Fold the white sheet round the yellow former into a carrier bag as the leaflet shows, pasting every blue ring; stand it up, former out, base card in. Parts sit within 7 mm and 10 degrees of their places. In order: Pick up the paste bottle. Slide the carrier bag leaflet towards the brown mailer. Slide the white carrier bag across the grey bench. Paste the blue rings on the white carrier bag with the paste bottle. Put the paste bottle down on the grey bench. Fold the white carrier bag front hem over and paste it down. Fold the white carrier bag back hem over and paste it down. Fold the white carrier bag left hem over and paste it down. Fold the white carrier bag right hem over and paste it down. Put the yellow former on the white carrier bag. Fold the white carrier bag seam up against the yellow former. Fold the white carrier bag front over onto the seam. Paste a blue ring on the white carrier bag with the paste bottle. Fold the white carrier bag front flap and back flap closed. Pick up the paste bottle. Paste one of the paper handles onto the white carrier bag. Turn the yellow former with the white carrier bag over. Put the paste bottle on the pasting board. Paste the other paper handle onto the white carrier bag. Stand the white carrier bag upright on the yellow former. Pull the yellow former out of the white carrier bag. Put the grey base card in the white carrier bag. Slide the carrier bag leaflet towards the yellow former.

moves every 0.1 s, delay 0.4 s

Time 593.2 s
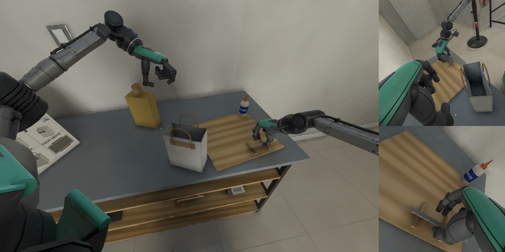C541 R569620358500600501469499595024t515527625i524565625m506565625r490541566l479539560e593550255 L472556369509597476401510504030t516484607i516423608m506456574r490460566l478461560e405533314 E530534

R500498501t500506500i500495500m500495500
R500498502500499500500t500506500i500495500m500494500
Rt500506500i500495500m500494500
R500499501t500506500i500494500m500494500
Rt500504499i500498499m500498499
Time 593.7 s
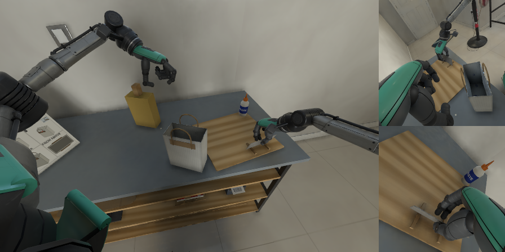C541 R569620359500600500469499595007t515536625i524558626m506557626r490541566l479539560e591551256 L472556369509597476401510504030t516484607i516423608m506456574r490460566l478461560e405533314 E530534

Rt500508497i499498499m500497498r500500499l500501498
R500500500t501511496i499497498m499496497r500500497l501500497
Rt501509497l501500497
Rt501509497i499495498m500495498r500500497l501501497
Rr500500497l501500497
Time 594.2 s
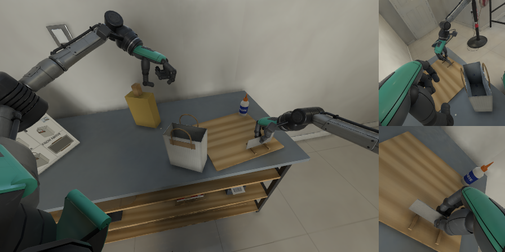C541 R569619359499600500468500595000t515541625i524554625m507553626r490541565l479539559e591551257 L472556369509597476401510504030t516484607i516423608m506456574r490460566l478461560e405533314 E530534

Rl500500498
Rr500500497l500500498
hold
Rr500501497l500501498
hold
